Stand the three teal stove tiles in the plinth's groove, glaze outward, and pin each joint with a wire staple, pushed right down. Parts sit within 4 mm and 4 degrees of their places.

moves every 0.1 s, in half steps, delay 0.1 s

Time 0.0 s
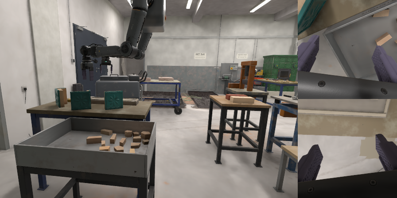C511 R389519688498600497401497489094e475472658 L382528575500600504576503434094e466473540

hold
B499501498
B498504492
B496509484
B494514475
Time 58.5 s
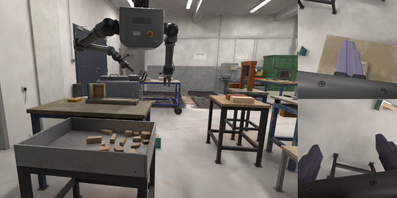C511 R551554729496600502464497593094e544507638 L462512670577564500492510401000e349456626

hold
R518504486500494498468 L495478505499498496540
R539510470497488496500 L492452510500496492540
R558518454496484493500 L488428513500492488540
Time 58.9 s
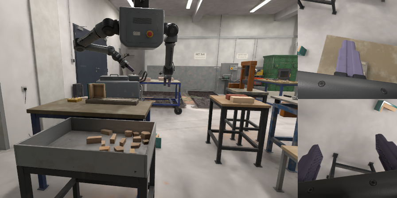C511 R552554728497600502462497593094e544507637 L461510671577563500492510401000e349456625

R571520445496480491500 L485414515501490485540
R578522440494478491500 L481404516501490484540
R581524437494478491500 L481398518500490482540e480458469
R583524436494476491500 L482396520500490482539
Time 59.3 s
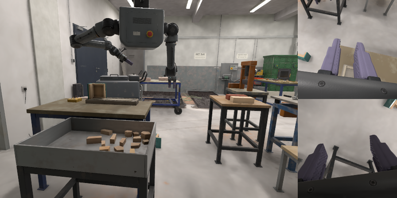C511 R567559716503600498449503586069e549509628 L458492674583555506500511401033e344449619

R583524436494476491500 L482396520500490482500
R583524436496476491500 L481398518500490482500
R583524436496476491500 L482396520500490482500
R583524434494476489500 L480396520500488482500
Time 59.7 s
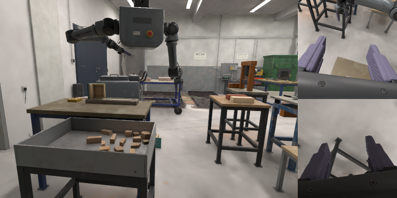C511 R585564702510599496435510575062e555510617 L454469678589543513510510401072e340441613

R582522439494476489500 L480398520500488482500
R582522439494476491500 L479398518500490482500
R583524436496478491500 L480396520500490482500
R583524436496478491500 L480396520500490482500
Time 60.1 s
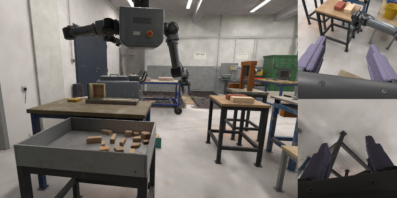C511 R603569688518598494423518561062e560510607 L449446683593531521519508402072e338435607

R581524437494476491500 L479398518500490482500
R582522439494476491500 L480398520500488482500
R584522438496476489500 L480396520500488482500e498482492
R583522436496476489500 L480396520500490482500
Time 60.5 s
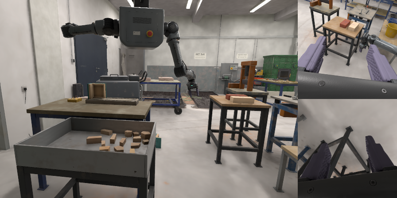C511 R619574675525597494416525548062e566508598 L445426687594520528527505404072e337432604

R581522437494476491500 L477398519500490482500
R582522439494478491500 L481406518501490484500
R582522439496476491500e549470462 L483416516501490485500
R584522438496476491500 L486436513502494487500
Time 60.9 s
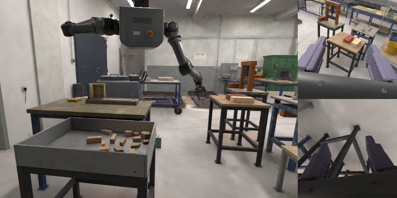C511 R639579660534594495410534528062e575503589 L440401691593506536536501407072e337429606

R583522436496476491500 L490456510500496492500
R582522439496476491500 L495476505501496496500
R580522439496478491500
R575520444494480491500
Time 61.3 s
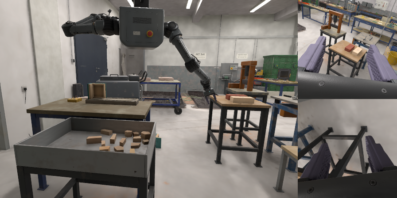C511 R657584646541591500409541510062e586495582 L438391694592500540540499408072e338429608

R565518450495480493500
R552514463497484495500
R535510473499490494500
R516504487
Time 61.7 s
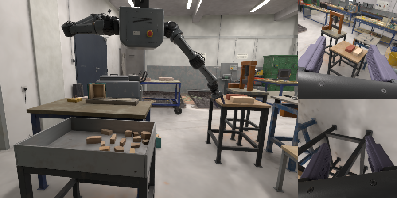C511 R671588636545589502411545497062e593490582 L438391694592500540540499408072e338429607

hold
R500500500500500500500
R500500500
hold
hold
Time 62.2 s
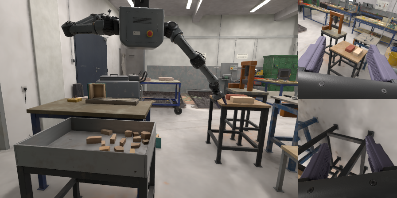C511 R674589633547588503412547494062e594489581 L438391693592500540540499408072e338429607

L502500500
L504500499
hold
hold
hold
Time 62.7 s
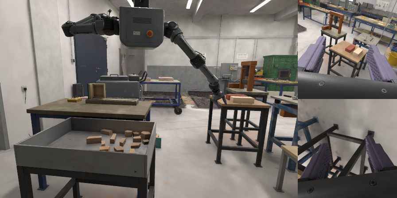C511 R674589633547588503412547494062e594489581 L438391693592500540540499408072e338429608

B500499501
B499498506
B498496515
B497493523
B496491530
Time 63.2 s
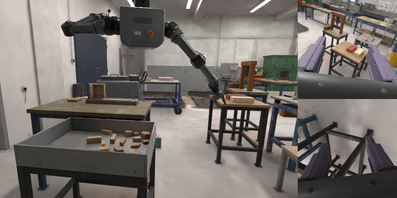C511 R674589638547588505412547491062e595489583 L436391692590500543543499410072e338429604

B496489537
B495487544
R500500502 L500500500 B494485551
B494484557
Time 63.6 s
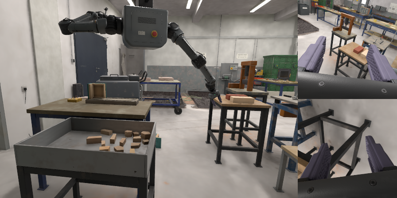C511 R672589656546588510414547482062e600489595 L431391685586500552552499414072e343429587

B494482562
B493480567
B492479571
B492478574
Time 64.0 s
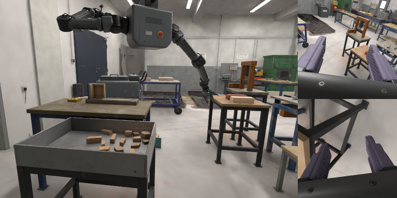C511 R663589694543588519419547464062e605489615 L421391670572500569569499428072e354429559

B492477578
B492476580
B492476581
B492476582
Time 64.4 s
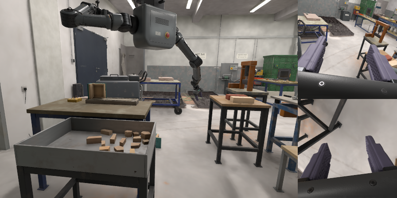C511 R644589732537588529430547446062e607489641 L415391651554500584584499446072e376429528

B492476583
B492476582
B492477580
B492477577
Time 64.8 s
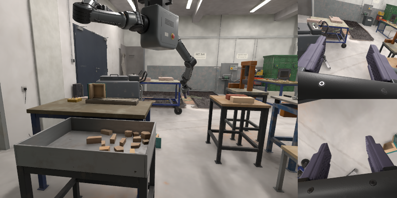C511 R615589766529588537446547430062e601489669 L413391630531500595595499469072e406429501

B492478575
B492479571
B493481567
B493482562
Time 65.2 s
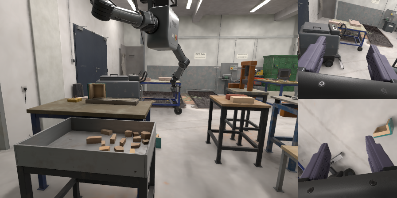C511 R582589790520588543463547420062e590489692 L416391612509500600600499491072e439429484

B494483557
B494485551
B495487544
B496489538
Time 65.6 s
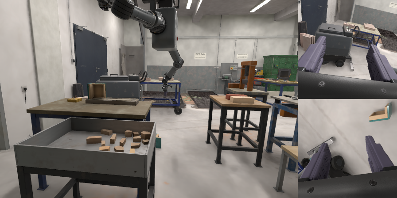C511 R557589801513588545476547415062e578489708 L420391600494500600600499506072e466429476

B497492531
B497497523
B498500515
B499500508
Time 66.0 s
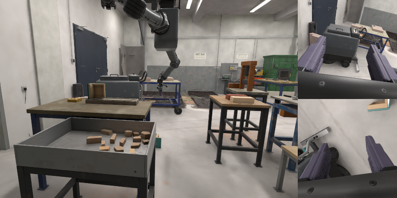C511 R540589806508588547484547413062e570489715 L423391592484500599599499516072e482429473

hold
hold
hold
hold
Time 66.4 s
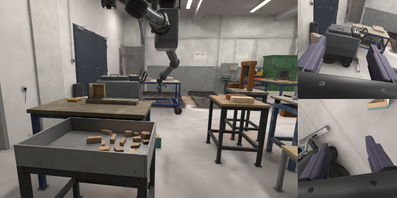C511 R538589806508588547485547413062e569489716 L424391591483500598598499517072e484429473

hold
hold
R500502500 L500502500
R500506500e500506500 L500506500e500506500
R500514500e500514500 L500514500e500514500
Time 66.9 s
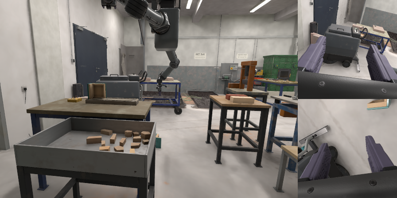C511 R538589805508588547485547413062e569489716 L424391591483500598598499517072e484429473

R500520500e502522500 L500520500e500522500
R500526500e502528500 L500526500e500528500
R500532500e500532500 L500532500e500534500
R500538500e498536500 L500538500e500538500
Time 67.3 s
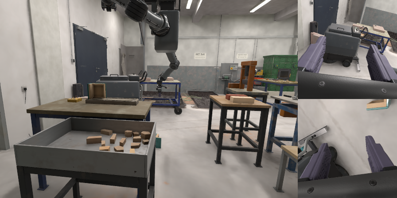C511 R538593805508588547485547413062e569494716 L424394591483500598598499517072e484433473

R500544500e496540501 L500544500e502540500
R500550500e494542501 L500550500e505540497
R500546500e496542501 L500546500e504540499
R500542500e500540500 L500542500e500540500
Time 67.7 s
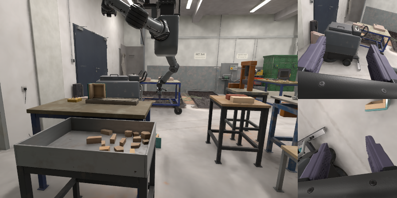C511 R538603805508588547485547413062e568502716 L424405590483500598598499517072e485442472

R500538500e502540500 L500540500e498542500
R502538500e502540500 L500538500e498542500
R500540500e502540500 L500538500e500540500
R500544500e498542500 L500544500e502542500
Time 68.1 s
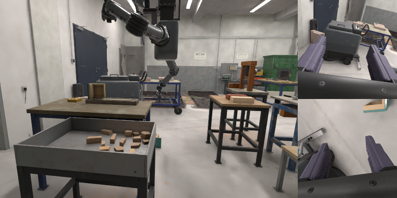C511 R538612806508588547485547413062e568511716 L424414590483500598598499517072e485451472

R500542500e500542500 L500542500e500542500
R500540500e502542500 L500540500e500542500
R500542500e500542500 L500542500e500542500
R500540500e500542500 L500542500e500542500
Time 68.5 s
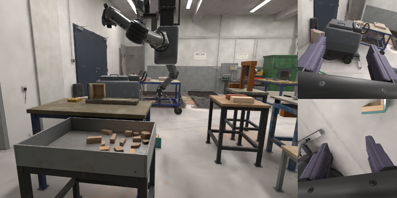C511 R538622806508588547485547413062e568520716 L424423590483500598598499517072e485460472

R500542500e500542500 L500542500e500542500
R500542500e502542500 L500542500e500542500
R500542500e500544500 L500542500e500544500
R500540500e500542500 L500540500e498542500
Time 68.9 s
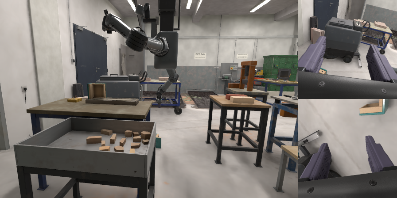C511 R538631805508588547485547413062e568530716 L424433590483500598598499517072e485470472

R500540500e500540500 L500540500e498540500
R500540500e502540500 L500538500e500540500
R500542500e500542500 L500542500e500542500
R500544500e498542500 L500546500e502542500
